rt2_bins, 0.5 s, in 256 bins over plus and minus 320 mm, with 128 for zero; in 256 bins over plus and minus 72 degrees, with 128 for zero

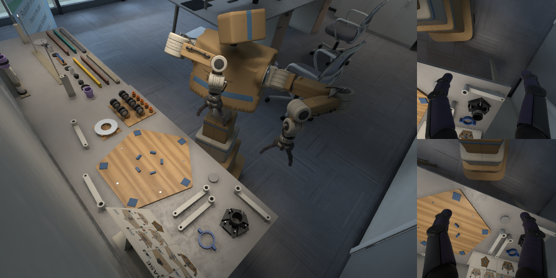R 283 33 247, 0 0 -100, 0 100 0, 126, tips 0 -74 146, 0 74 147. L 300 403 183, 0 0 -100, 0 100 0, 126, tips 0 75 146, 0 -74 147. Base. Camera 1060 308 1067, -61 -21 -76, -43 90 9

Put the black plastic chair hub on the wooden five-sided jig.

0 128 128 128 128 128 128 0 128 128 128 128 128 128 128 128 128 128 128 128 0 128 128 128 128 128 128 151 184 128
